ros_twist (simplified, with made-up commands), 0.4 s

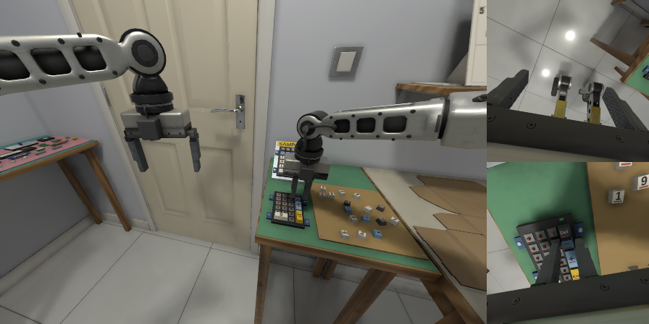R 509 -168 38, 0 0 -100, -24 -97 0, 22. L 447 164 172, 0 0 -100, 0 -100 0, 110. Base. Camera 131 0 355, 88 0 -48, 0 -100 0

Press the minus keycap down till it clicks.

right_twist: {linear: {x: 0.000, y: -0.001, z: -0.007}, angular: {x: 0.00, y: 0.00, z: 0.00}}
right_gripper: {position: 0.000}
left_twist: {linear: {x: 0.000, y: 0.000, z: 0.000}, angular: {x: 0.00, y: 0.00, z: 0.00}}
left_gripper: {position: 0.110}
cmd_vel: {linear: {x: 0.000, y: 0.000}, angular: {z: 0.000}}
